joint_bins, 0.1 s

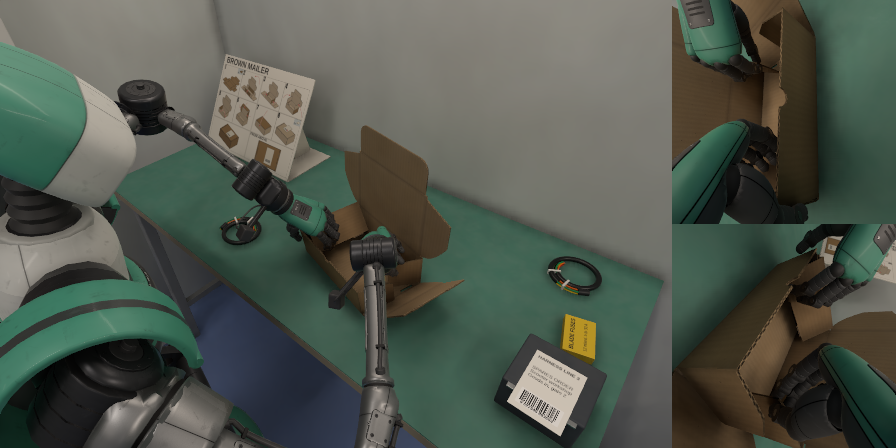R joints 56 46 -50 114 55 -58 -44, 561 -95 59, 60 -11 -79, 10 99 -7, 0, tips 17 38 124, 21 54 125, 4 49 124, -10 37 115, -28 50 109. L joints 109 48 -108 126 51 -60 30, 482 87 51, 25 32 -91, -61 78 11, 54, tips 16 -13 124, 21 -82 125, 4 -82 125, -12 -80 122, -28 -83 110. Torso joints 187. Base. Camera 150 -533 668, 42 65 -63, 82 -57 -5

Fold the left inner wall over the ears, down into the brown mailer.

128 128 128 128 128 128 128 0 128 128 128 128 128 128 128 128 128 128 128 128 128 128 128 132 133 123 127 136 141 109 160 128 128 128 128 128 128 128 128 128 128 126 128 128 128 128 128 128 128 128
